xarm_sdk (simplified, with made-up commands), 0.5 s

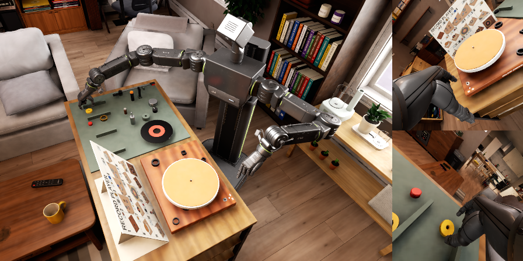R 543 -645 47, 0 1 -100, 90 -44 0, 33, tips 13 8 105, 13 70 105, 5 37 62, -8 34 56, -18 33 50. L 472 324 177, 0 0 -100, -94 34 0, 54, tips 13 6 104, 13 -83 106, 5 -37 63, -8 -34 56, -18 -33 50. Base. Camera 1130 463 1067, -59 -36 -73, -58 82 6
right.set_servo_cartesian([542.6, -644.9, 46.6, -179.9, -0.4, 63.9])
right.set_gripper_position(346)
right.move_thumb(12.6, 8.0, 104.6)
right.move_index(12.6, 69.8, 105.3)
right.move_middle(5.2, 37.0, 62.1)
right.move_ring(-8.3, 33.5, 55.8)
right.move_little(-17.9, 32.9, 50.4)
left.set_servo_cartesian([472.3, 324.1, 177.2, 179.8, 0.2, -110.2])
left.set_gripper_position(565)
left.move_thumb(12.6, 6.2, 104.4)
left.move_index(12.7, -83.4, 105.6)
left.move_middle(5.3, -36.7, 62.6)
left.move_ring(-8.1, -33.7, 55.6)
left.move_little(-18.0, -33.2, 50.2)
base.move(0.0, 0.0, 0.0)

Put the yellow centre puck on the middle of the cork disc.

right.set_servo_cartesian([541.2, -642.3, 21.5, -179.9, 0.1, 63.9])
right.set_gripper_position(341)
right.move_thumb(12.6, 7.6, 104.6)
right.move_index(12.7, 70.6, 105.3)
right.move_middle(5.2, 37.1, 62.1)
right.move_ring(-7.7, 33.6, 55.3)
right.move_little(-17.8, 32.9, 50.5)
left.set_servo_cartesian([472.3, 324.1, 177.2, 179.9, 0.2, -110.2])
left.move_thumb(12.7, 6.1, 104.5)
left.move_index(12.5, -84.3, 105.6)
left.move_middle(5.3, -36.7, 62.2)
left.move_ring(-8.9, -33.7, 55.6)
left.move_little(-17.9, -33.2, 50.3)
base.move(0.0, -0.2, 0.0)
